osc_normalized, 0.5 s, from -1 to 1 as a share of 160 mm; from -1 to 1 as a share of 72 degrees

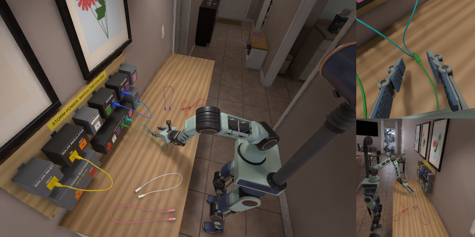R 611 -106 70, 71 -46 -53, -53 -85 2, 50. Base. Camera 335 625 992, 13 -69 -71, -97 -25 7

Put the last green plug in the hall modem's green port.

[0.085, -0.059, -0.055, 0.003, -0.004, -0.002, 0.28, 0.000, 0.000, 0.000]
